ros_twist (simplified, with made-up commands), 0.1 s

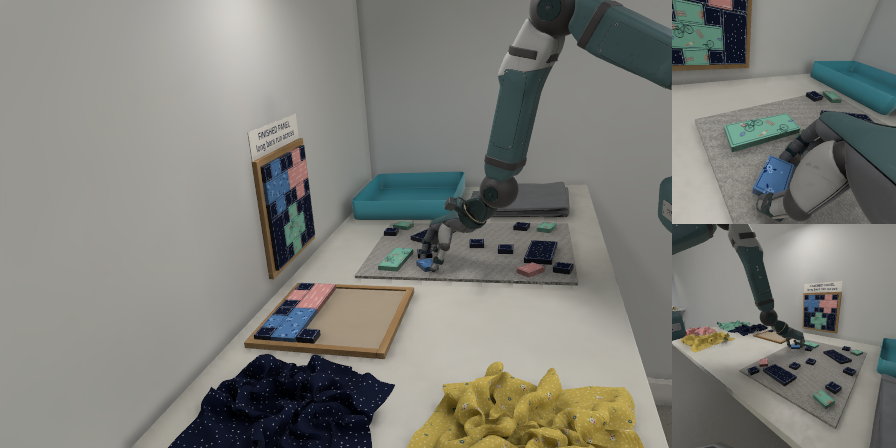R 490 -365 23, 48 11 -87, 23 -97 0, 29, tips 15 16 125, 15 76 126, 6 44 72. Base. Camera 685 837 518, 0 -95 -30, -99 3 -10

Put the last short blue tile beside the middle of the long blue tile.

twist: {linear: {x: -0.006, y: 0.004, z: -0.004}, angular: {x: 0.09, y: -0.53, z: -0.41}}
gripper: {position: 0.026}
thumb: {thumb_x: 0.000, thumb_y: 0.000, thumb_z: 0.000}
index: {index_x: 0.000, index_y: 0.000, index_z: 0.000}
middle: {middle_x: 0.000, middle_y: 0.000, middle_z: 0.000}
cmd_vel: {linear: {x: 0.000, y: 0.000}, angular: {z: 0.00}}
